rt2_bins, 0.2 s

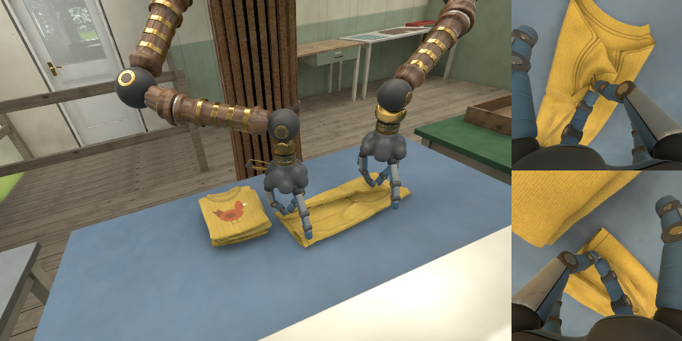R 532 -186 44, -4 1 -100, -6 100 1, 0, tips 0 -9 180, 116 0 177, 0 9 179, -116 0 177. L 562 117 63, -4 0 -100, 26 96 -1, 0, tips 0 8 180, 116 0 177, -1 -10 180, -115 0 177. Base. Camera 1093 -437 586, -81 24 -54, 35 93 -11

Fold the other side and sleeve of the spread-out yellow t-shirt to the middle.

0 125 128 132 128 123 126 255 128 128 128 128 128 128 128 128 128 128 128 128 119 127 139 128 124 136 255 128 128 128 128 128 128 128 128 128 128 128 128 128 128 128
